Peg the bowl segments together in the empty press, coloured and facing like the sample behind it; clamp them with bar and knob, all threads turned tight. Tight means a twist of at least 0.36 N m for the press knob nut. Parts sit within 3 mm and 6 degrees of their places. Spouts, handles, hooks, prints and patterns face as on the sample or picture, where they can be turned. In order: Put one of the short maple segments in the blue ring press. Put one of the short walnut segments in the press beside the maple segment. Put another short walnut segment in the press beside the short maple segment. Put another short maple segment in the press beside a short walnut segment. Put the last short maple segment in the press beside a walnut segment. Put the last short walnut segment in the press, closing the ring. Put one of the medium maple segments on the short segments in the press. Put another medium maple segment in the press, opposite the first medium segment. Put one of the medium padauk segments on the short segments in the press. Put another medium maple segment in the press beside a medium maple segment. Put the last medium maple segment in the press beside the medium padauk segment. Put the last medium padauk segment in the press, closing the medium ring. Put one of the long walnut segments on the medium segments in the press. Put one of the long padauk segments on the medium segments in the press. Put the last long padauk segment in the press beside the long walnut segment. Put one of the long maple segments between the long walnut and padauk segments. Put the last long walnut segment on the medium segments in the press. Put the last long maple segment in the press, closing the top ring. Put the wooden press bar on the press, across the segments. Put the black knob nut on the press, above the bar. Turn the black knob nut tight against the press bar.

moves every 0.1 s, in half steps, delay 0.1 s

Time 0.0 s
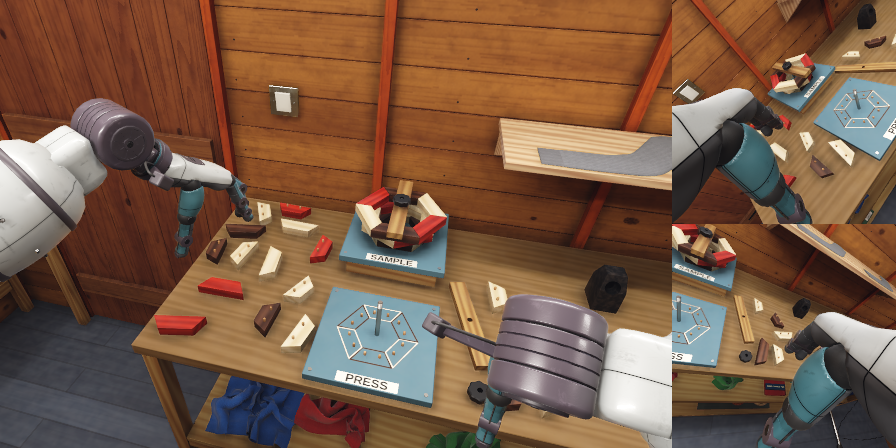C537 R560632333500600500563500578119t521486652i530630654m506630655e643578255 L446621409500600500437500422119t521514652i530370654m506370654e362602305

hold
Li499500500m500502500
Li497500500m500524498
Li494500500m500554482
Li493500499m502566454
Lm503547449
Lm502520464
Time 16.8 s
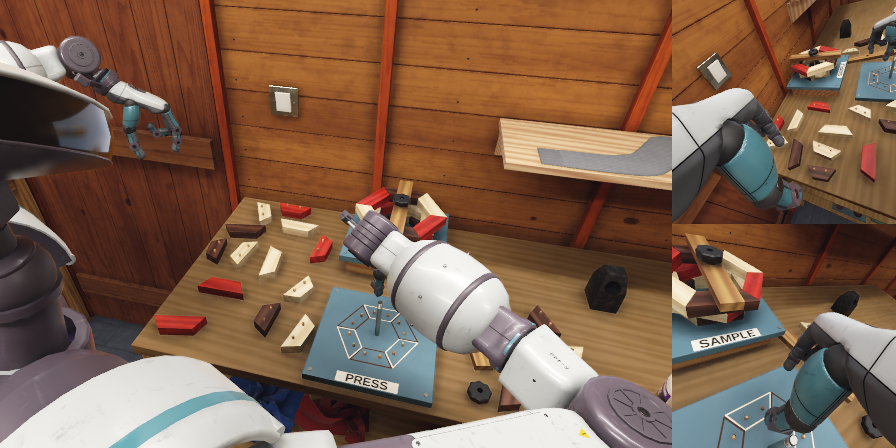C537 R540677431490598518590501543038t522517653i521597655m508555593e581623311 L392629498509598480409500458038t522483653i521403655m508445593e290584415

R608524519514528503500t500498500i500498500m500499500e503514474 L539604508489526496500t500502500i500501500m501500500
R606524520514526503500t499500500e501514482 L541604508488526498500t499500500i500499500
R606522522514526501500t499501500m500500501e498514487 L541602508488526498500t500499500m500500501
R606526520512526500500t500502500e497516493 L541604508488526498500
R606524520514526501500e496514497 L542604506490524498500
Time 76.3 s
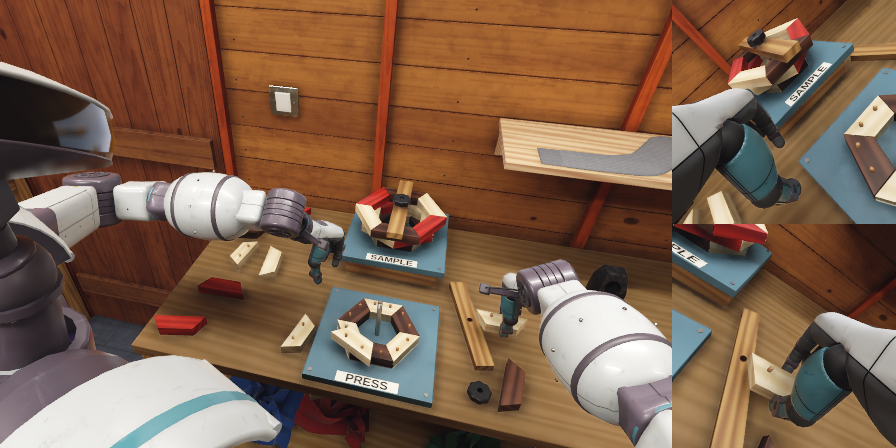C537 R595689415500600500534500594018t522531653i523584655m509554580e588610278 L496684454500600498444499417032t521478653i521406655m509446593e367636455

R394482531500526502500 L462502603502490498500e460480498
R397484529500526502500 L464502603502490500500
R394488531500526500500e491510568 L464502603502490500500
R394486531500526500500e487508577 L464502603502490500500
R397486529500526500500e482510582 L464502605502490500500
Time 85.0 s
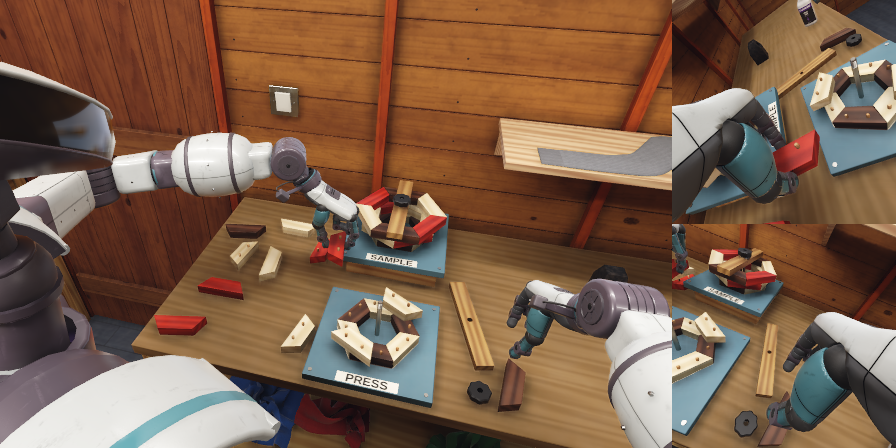C537 R588665385475597506524500597032t522521653i522594655m509554592e584602244 L504675465500600501401500513018t521469653i523416654m509445579e367626458

L537482424500538500500
L537482424498540502500
L539482424498540502500e562498506
L539482424500538500500
L537482424500538500500
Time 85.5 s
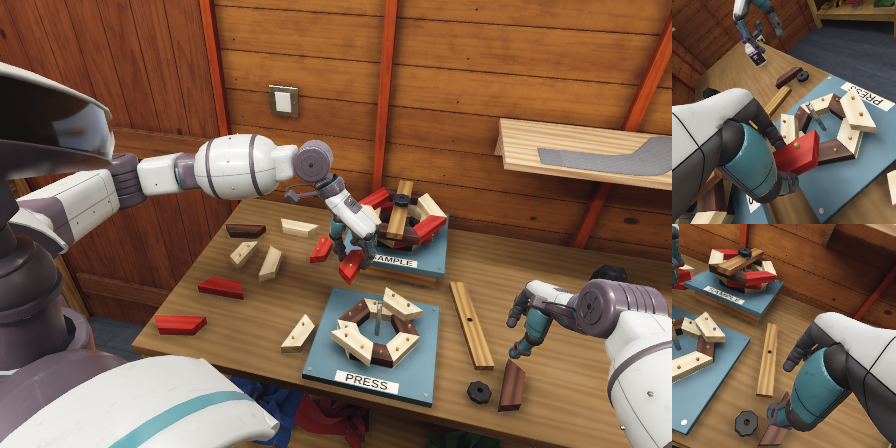C537 R588665385475597506524500597032t522521653i522594655m509554592e584602244 L514670444500600501412500548018t521469653i523416654m509445579e382627459

L535482423498538502500
L537482426498538502500
L537486424500538500500
L537494424500538500500e575500492
L537502424500538502500e578500488
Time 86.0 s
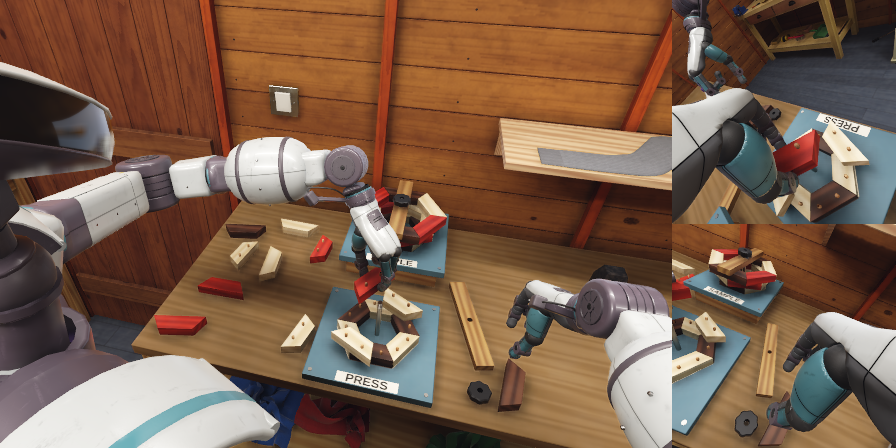C537 R588665385475597506524500597032t522521653i522594655m509554592e584602244 L524666423500600501435499576018t521469653i523416654m509445579e401628458

L537516424500536502500e579510483
L537532426500536500500e576520476
L530556439500530500500e560530475
L521570455500522500500e541534475
L511564476498512500500e520532481
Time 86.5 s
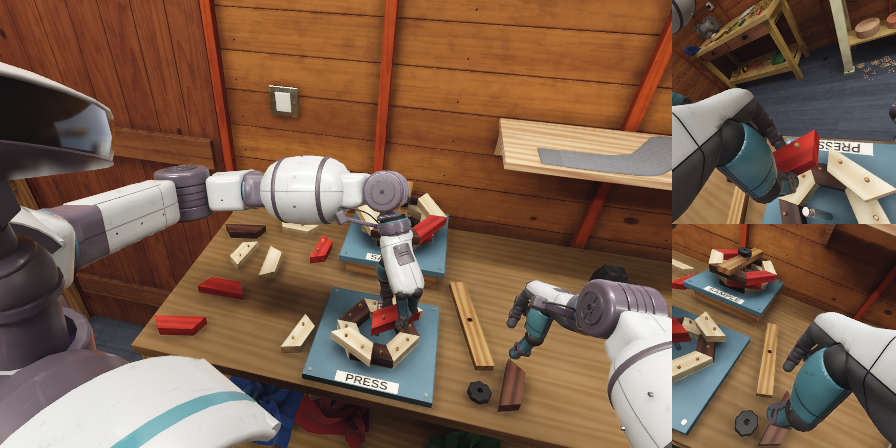C537 R588665385475597506524500597032t522521653i522594655m509554592e584602244 L534673403500600501464499593018t521469653i523416654m509445579e421632453

L504544491
L500522500
L498508500500500500500
hold
hold
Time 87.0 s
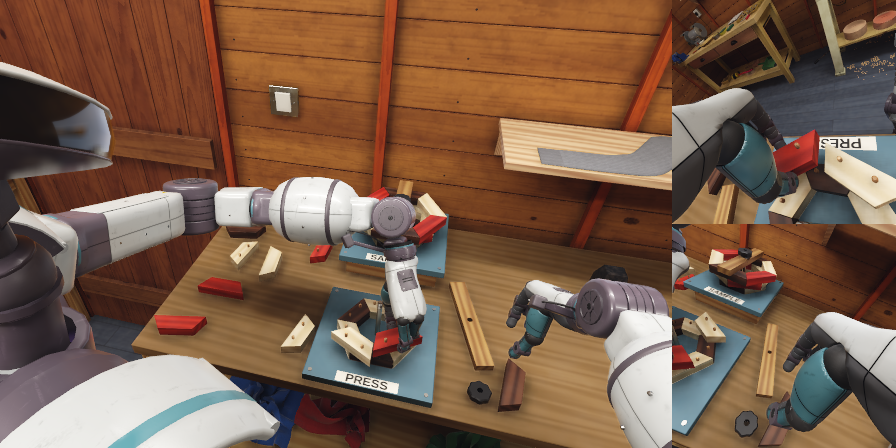C537 R588665385475597506524500597032t522521653i522594655m509554592e584602244 L535683400500600500470500595018t521469653i523416654m509445579e423637450

hold
hold
hold
L498500500
hold
L500502500
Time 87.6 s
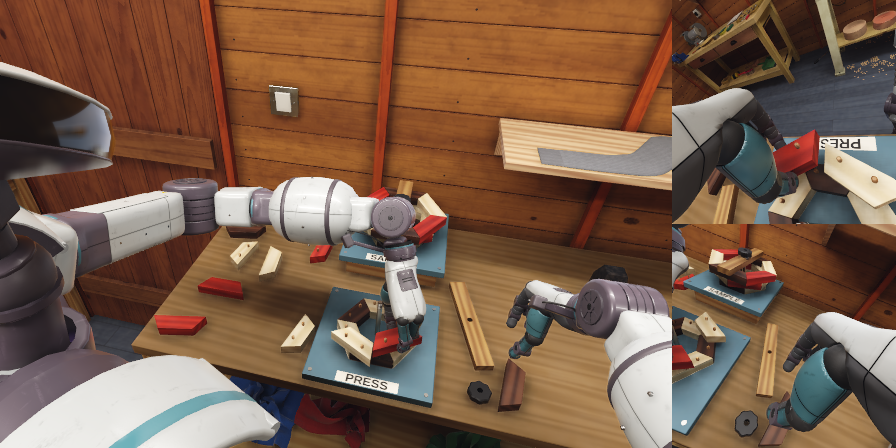C537 R588665385475597506524500597032t522521653i522594655m509554592e584602244 L535683399500600500469500595018t521469653i523416654m509445579e423637450

hold
L500500500
L500502502500502502500
L502510502499504504500
L504518503497502504500
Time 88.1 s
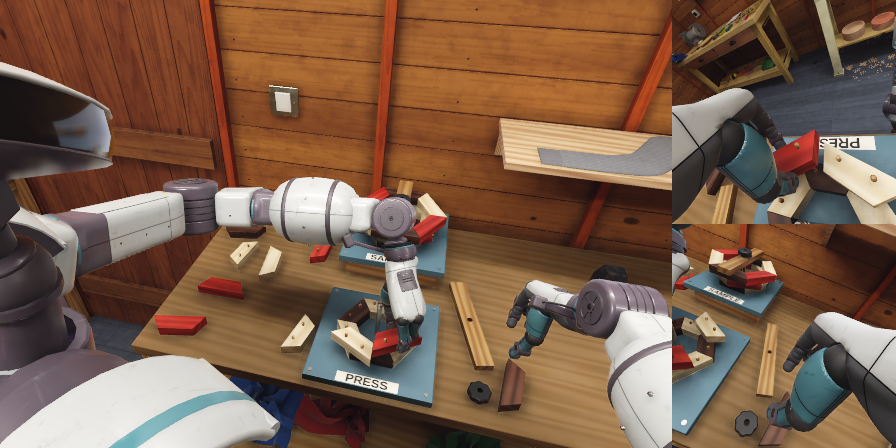C537 R588665385475597506524500597032t522521653i522594655m509554592e584602244 L535684400499600500470500596018t521469653i523416654m509445579e423637450

L502522502497502504500
L500522502
L498520502
L496516501
R500500500 L496510501
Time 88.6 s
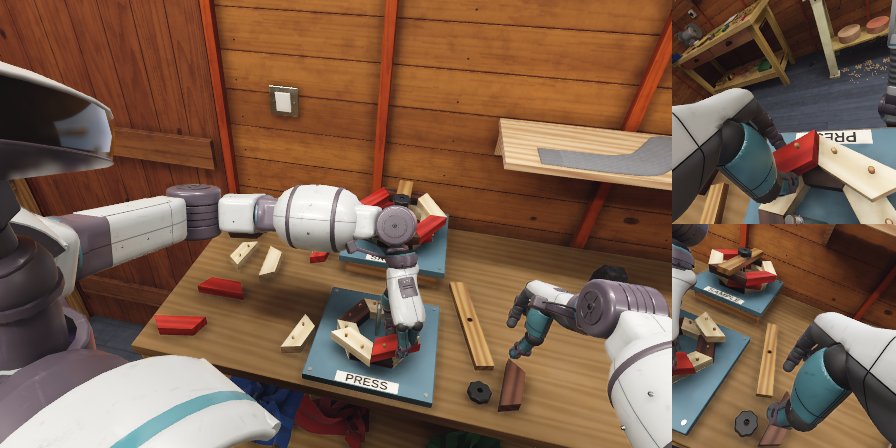C537 R588665385475597506524500597032t522521653i522594655m509554592e584602244 L535689400496600499472500596018t521469653i523416654m509445579e424640448

L498506502
L500506500
L500506500
L500508498
L500508500
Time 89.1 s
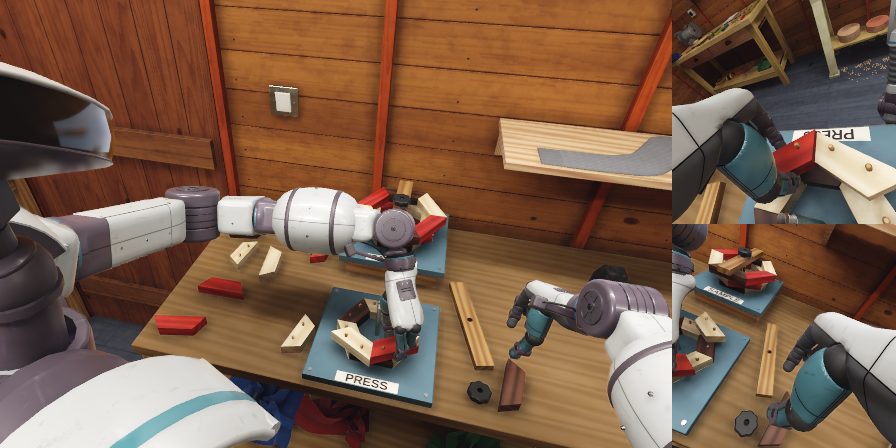C537 R588665385475597506524500597032t522521653i522594655m509554592e584602244 L534691400497600499472500596018t521469653i523416654m509445579e424641448

L500512500
L500512500
L502512500
L502510502
hold
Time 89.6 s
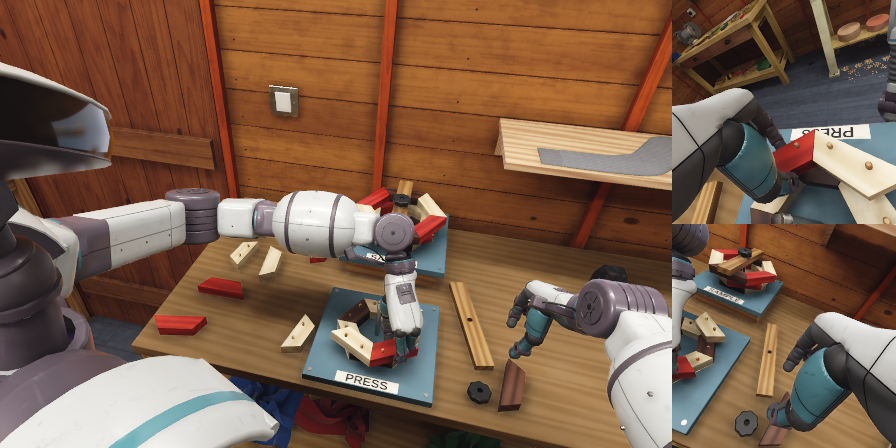C537 R588665385475597506524500597032t522521653i522594655m509554592e584602244 L534693400497600499472500596018t522469653i523416654m509445579e424642447

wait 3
Lt501488497i502512497
L500506502t500501500i500501500
L502504502i500499500
L502502502
L500498502t500501500
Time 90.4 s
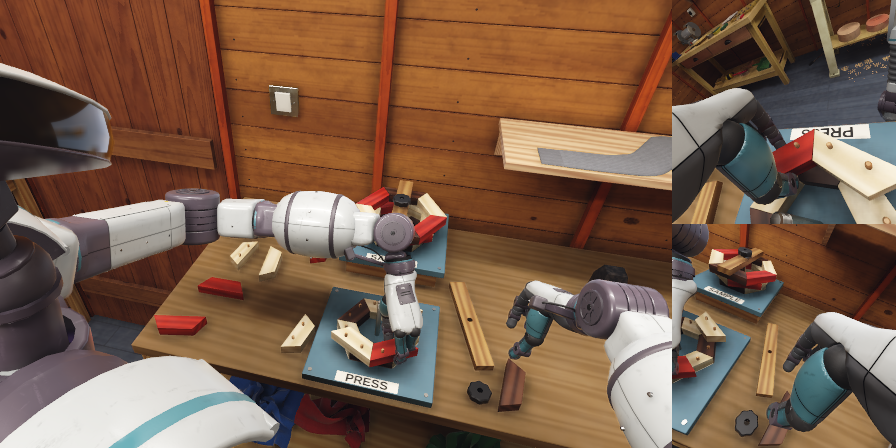C537 R588665385475597506524500597032t522521653i522594655m509554592e584602244 L534694400497600499472500596021t522471653i523415655m509445579e424642447

L500492500i500499500
L500482500t500505500i499496500m500500501
L496470499500498500500t500507500i499492500m500501507e498480510
L480458500500492500500t500505500m500502509
L459450500500484500500i500497500m500501509
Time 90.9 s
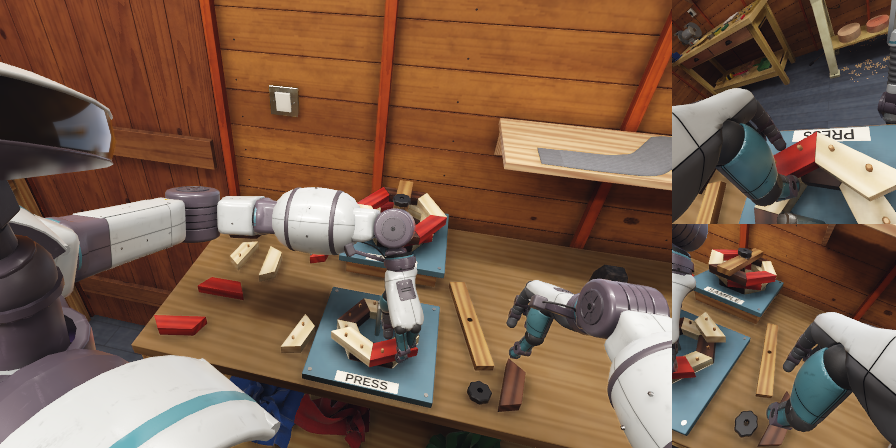C537 R588665385475597506524500597032t522521653i522594655m509554592e584602244 L534690400497600499471500596027t522475653i522410655m509445581e423640449

L431460499500476498500m500500507
L413476500500468498500
L406490502500464500500m500499503
L409496507498464500500e377492515
L415498516498466498500
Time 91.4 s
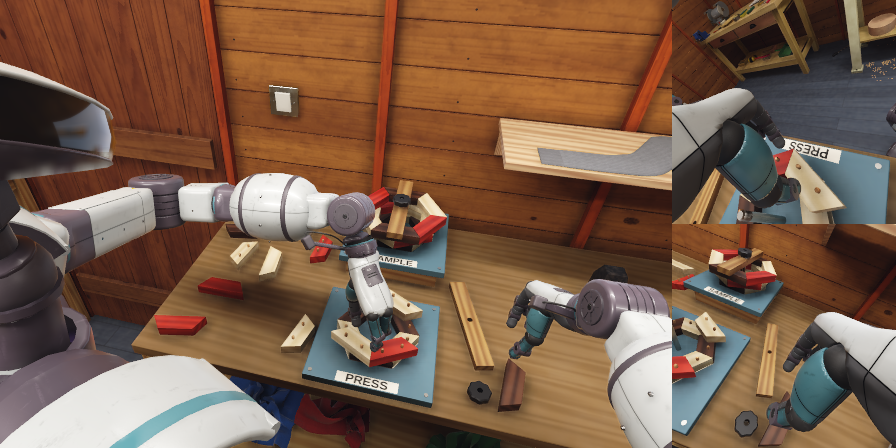C537 R588665385475597506524500597032t522521653i522594655m509554592e584602244 L516681401498600500449499586031t521478653i522406655m509446592e400637455

L423498530500466498500
L430500548500464500500
L435502561500464500500
L437516565500466500500
L441532564502468500500e407482484
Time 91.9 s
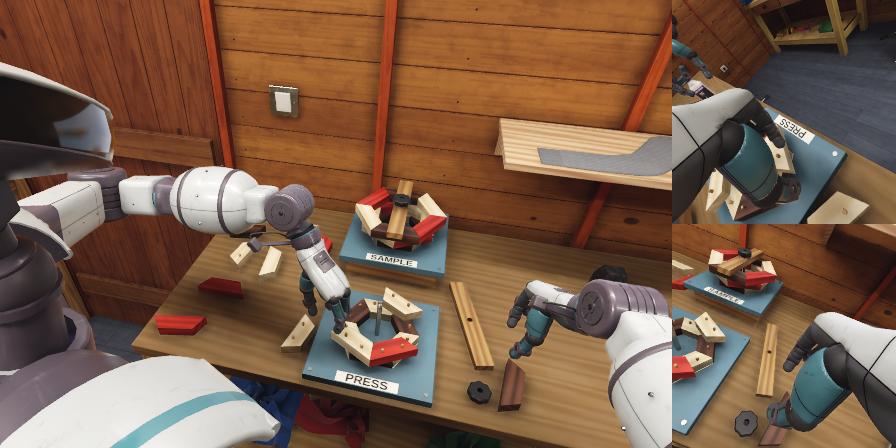C537 R588665385475597507524500597032t522521653i522594655m509554592e584602243 L495681411500600500423500564031t521478653i522406655m509446593e368633456

L456550551502474500500
L473562534502484500500
L487558516500492500500
L497538506
L500518502
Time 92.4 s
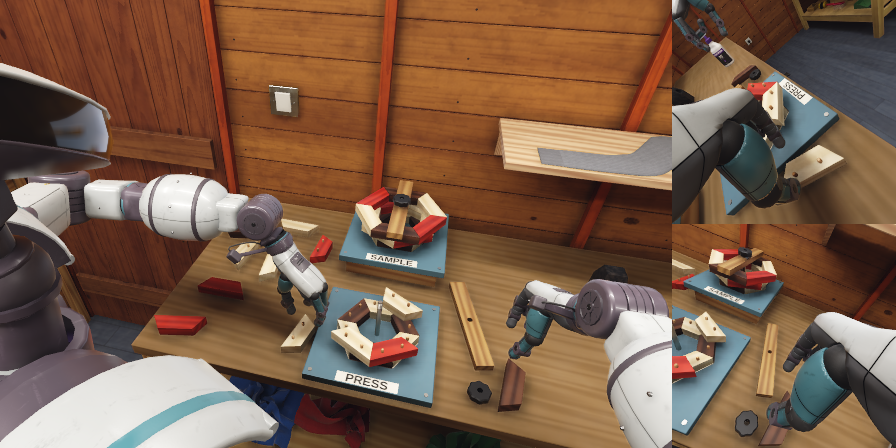C537 R588665385475597506524500597032t522521653i522594655m509554592e584602244 L485694423500600500412499547031t521478653i522406655m509446593e352633452

L500506500
hold
hold
L493502495
L486506489
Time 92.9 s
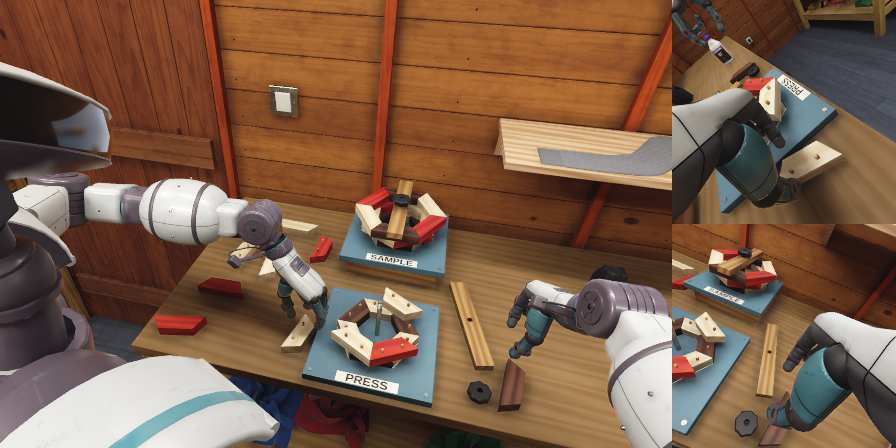C537 R588665385475597506524500597032t522521653i522594655m509554592e584602244 L485696423500600501412500547031t521478653i522406655m509446593e352634451

L482514486498498500500
L482520486
L489522492
L496518497
L495510503
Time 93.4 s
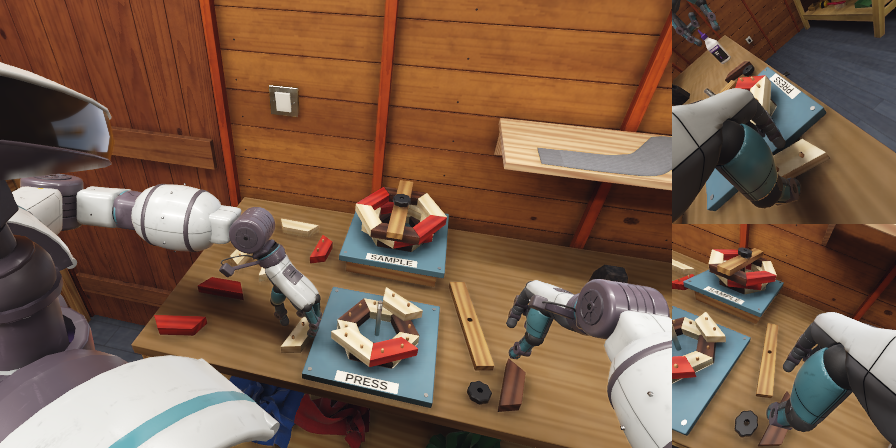C537 R588665385475597506524500597032t522521653i522594655m509554592e584602244 L481700420500600500411500546031t521478653i522406655m509446593e348635450

L491504506
L486500508
L484500507
L484500507i499500500
L487500506
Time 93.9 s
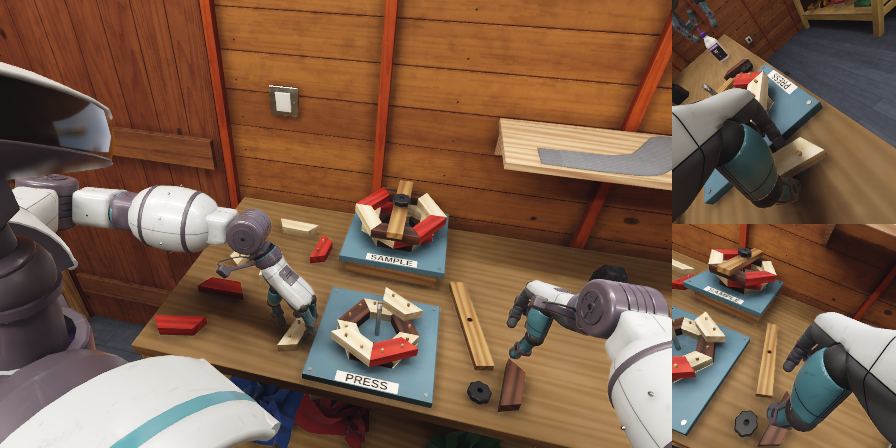C537 R588665385475597506524500597032t522521653i522594655m509554592e584602244 L478701422500600500411500546031t521478653i522406655m509446593e345635449

L493500505
L500498502
L504484503
L507472505
L516474513
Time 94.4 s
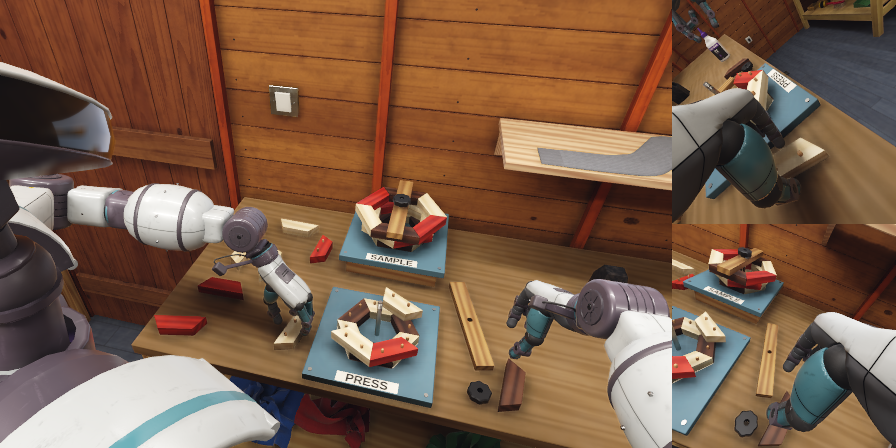C537 R588665385475597506524500597032t522521653i522594655m509554592e584602244 L477700423500600500411500546031t521478653i521406655m509446593e344633449

L523484517e524494513
L518492512
hold
hold
hold
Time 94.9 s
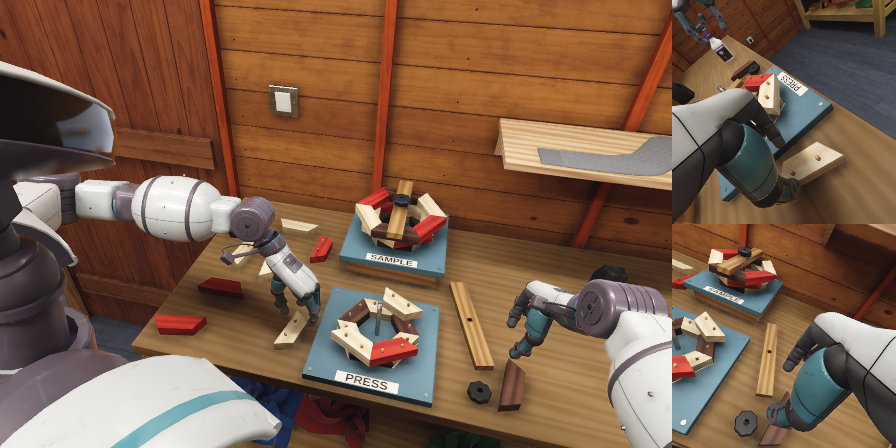C537 R588665385475597506524500597032t522521653i522594655m509554592e584602244 L481696425500600500411500546031t521478653i521406655m509446593e347632451

L500500500
hold
hold
L502502500
hold
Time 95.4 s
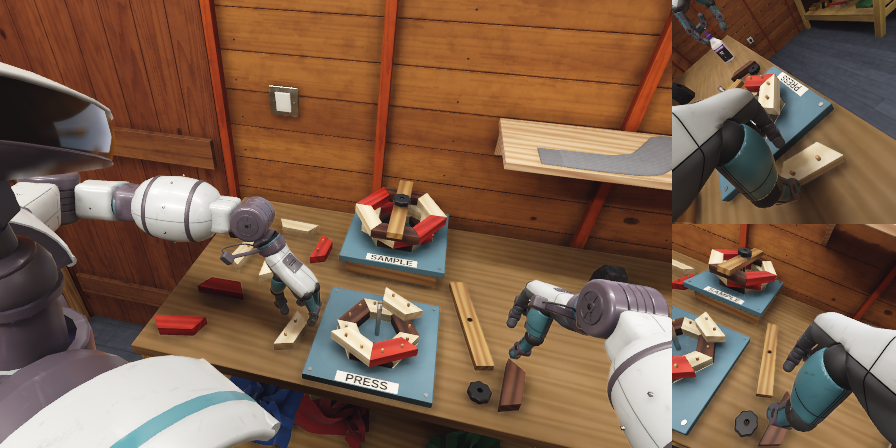C537 R588665385475597506524500597032t522521653i522594655m509554592e584602244 L481696425500600500411500546031t521478653i521406655m509446593e347632451

hold
hold
L496508497500498500500t500499500i500502500
L493518495502496500500t500495500i501506499m500500499
L491526492502496500500t500499500i500502500m499500500
L494530489500498500500i500499500
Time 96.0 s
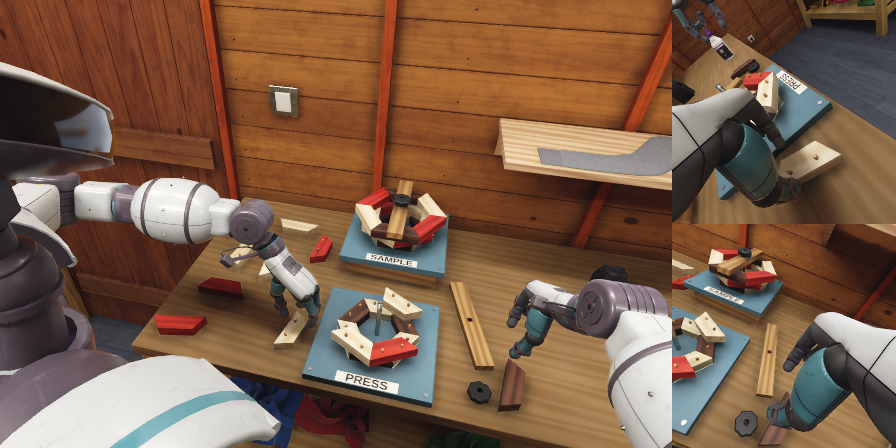C537 R588665385475597506524500597032t522521653i522594655m509554592e584602244 L480698425500600500411500545029t521476653i522408655m509446593e347633450

L494528489m500500501
L496524491i500499500
hold
L500504498
L500500500
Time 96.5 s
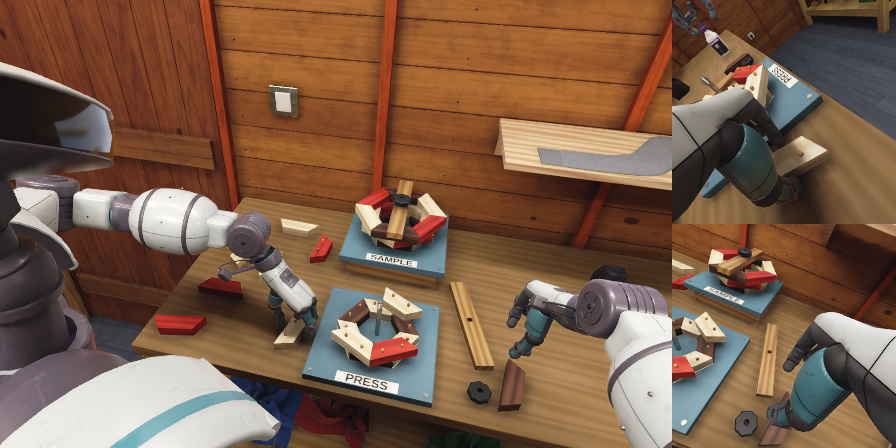C537 R588665385475597506524500597032t522521653i522594655m509554592e584602244 L479704423500600500410500544029t521476653i522407655m509446593e346635449

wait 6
Lt500497500i500503500
Lt500496500i500505500
Lt500496500
Lt500496500i501505500
Li501505500
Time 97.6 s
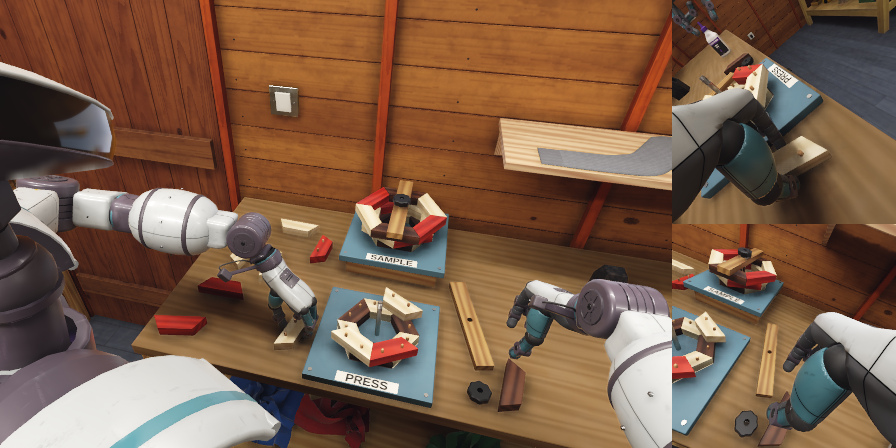C537 R588665385475597506524500597032t522521653i522594655m509554592e584602244 L479704423500600500410500544024t521473653i522411655m509446593e346635449

Lt500497500i501505500
Lt500501500i500501500
L498498500t501491498i501508498m500500498
L498488500t501482496i502517495m500501496
L504472501500498500500t502476494i503523493
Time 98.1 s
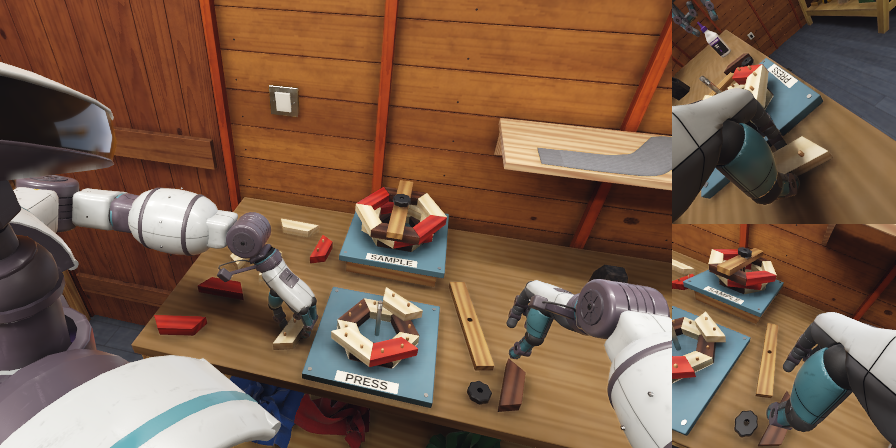C537 R588665385475597506524500597032t522521653i522594655m509554592e584602244 L478704423500600500410500544019t522471653i523416654m509446592e345635449

L526450503500494500500m500500496
L550438505500490500500t502476494m500500496
L573438510500484500500m500500496
L590448511500480500500m500500496e579502523
L591456511502480500500
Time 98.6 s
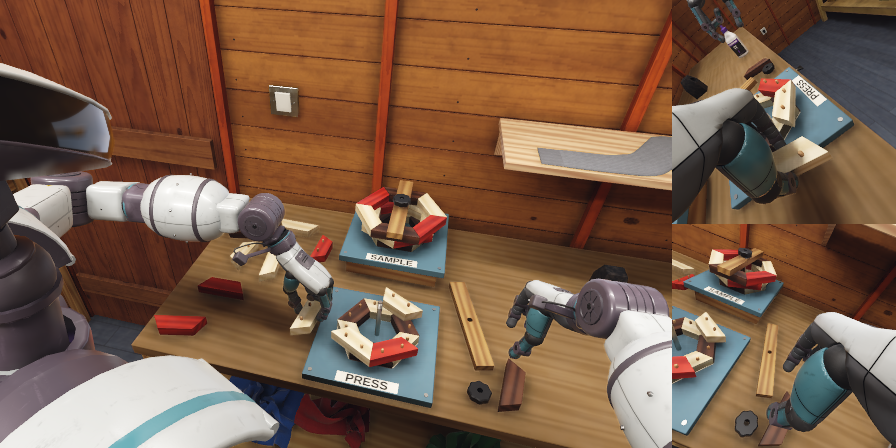C537 R588665385475597506524500597032t522521653i522594655m509554592e584602244 L491690424500600500406500535018t521469653i523416654m509446585e353634452

L584464510502480500500i504523494m500500496
L562480506500484500500
L540492506500490498500t503477494m500500497
L516498503i503523493m500499498
hold
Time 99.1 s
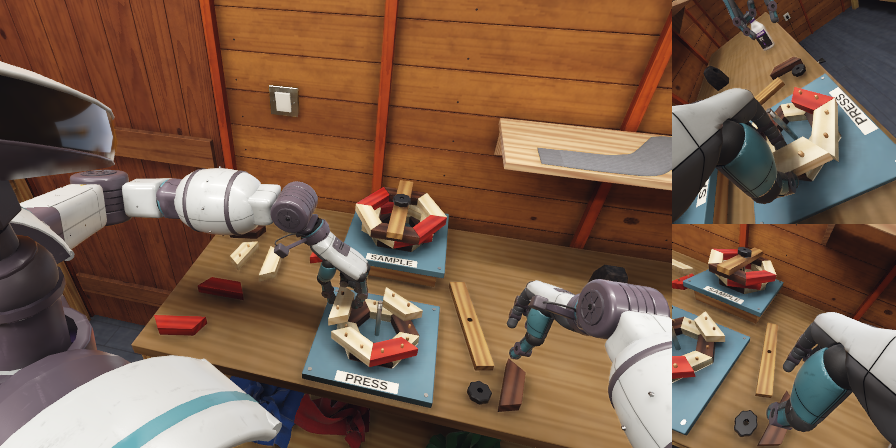C537 R588665385475597506524500597032t522521653i522594655m509554592e584602244 L508684426499600500402499522018t521469653i524416655m509446580e372636455

Lm500498498
hold
L500502500
L504508501
L504514503498498500500
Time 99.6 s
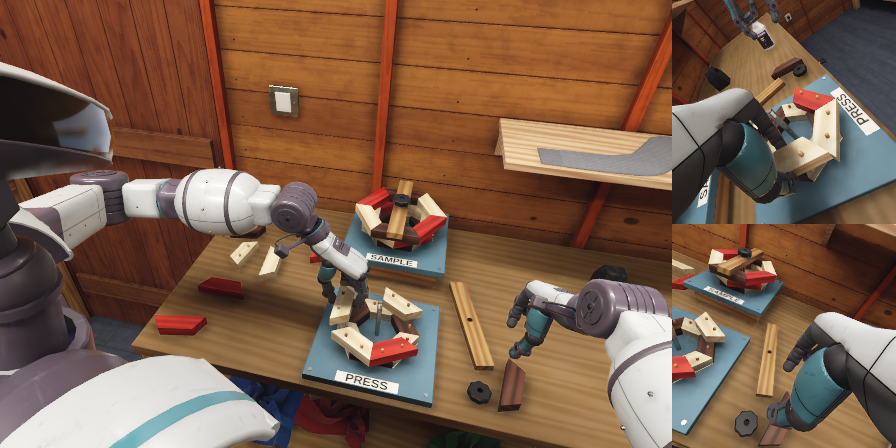C537 R588665385475597506524500597032t522521653i522594655m509554592e584602244 L508684426500600501402500522019t521469653i523416655m509444578e372636455

L502520502496498499500
L500520500
L500518498
L503516496
L503512496
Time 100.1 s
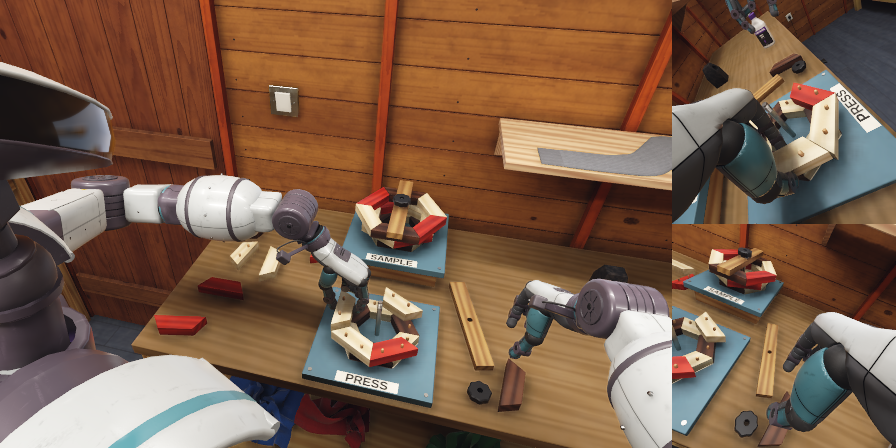C537 R588665385475597506524500597032t522521653i522594655m509554592e584602244 L509689426500600499402500521019t521469653i523416655m509444578e372638454

L500506498
L500504500
L500506500
L500508500
L500508500
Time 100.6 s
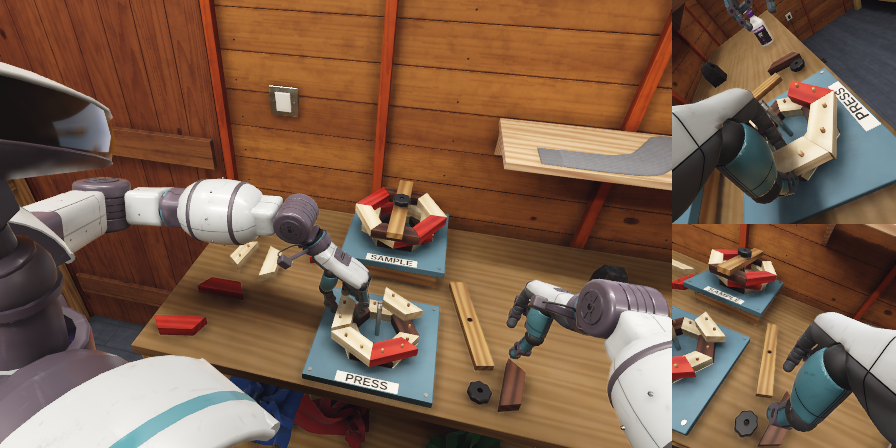C537 R588665385475597506524500597032t522521653i522594655m509554592e584602244 L509691426500600499402500521019t521469653i523416655m509444578e372639454

L500510500
L500512500
L500512502
L500512502
hold
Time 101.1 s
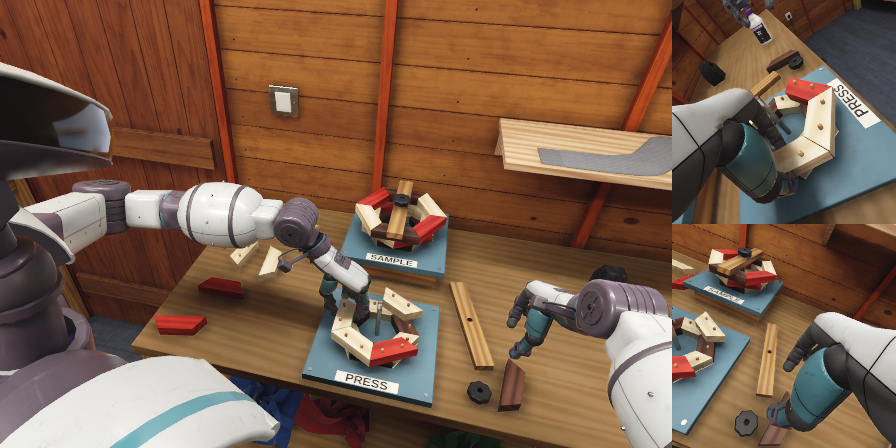C537 R588665385475597506524500597032t522521653i522594655m509554592e584602244 L509693425500600499402500521019t522469653i523416655m509444578e372641453

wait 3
Lt502482496i502517496
L500506502t501494499i501506499
L500504502t500501500i500499500
L500502502
L500500500t500501500
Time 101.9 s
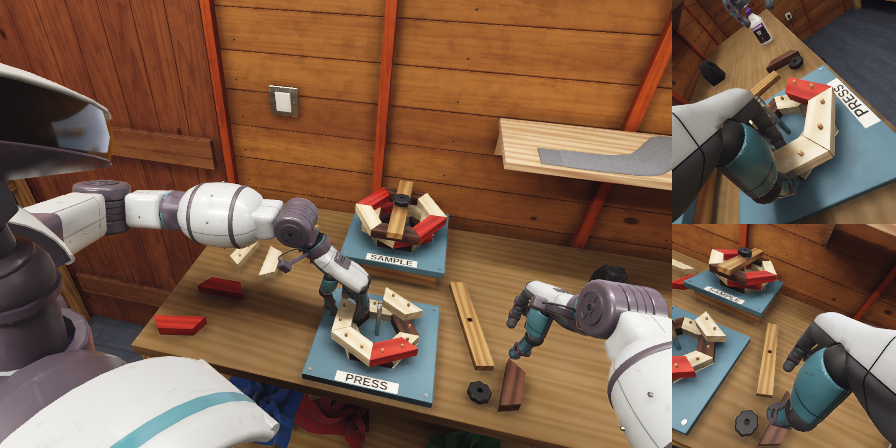C537 R588665385475597506524500597032t522521653i522594655m509554592e584602244 L509694425500600499402500521021t522471653i523414655m509444578e372641453

L500494500t500501500i500500499
L500482500t500503500i500498500
L497468504t500507500i499493500m500501504
L482456519498502502500i499491500m500502509
L462454538495504503500t500504500i499494500m500502509e464460509
